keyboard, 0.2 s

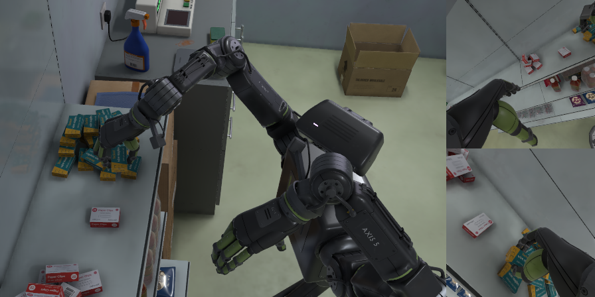R -173 982 897, -2 99 10, -99 0 -16, 33, tips 15 22 124, 24 70 126, 6 70 125, -10 40 60, -21 39 54. L 111 832 559, 0 100 0, 98 0 22, 96, tips 15 12 123, 21 -106 124, 4 -106 125, -13 -107 122, -28 -104 102. Base. Camera 2302, 5 72 70, 100 -8 0

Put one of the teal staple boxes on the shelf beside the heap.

R> d25 f11 s29 k3 e6 x15 ring 0 1 -1 little 0 1 -1
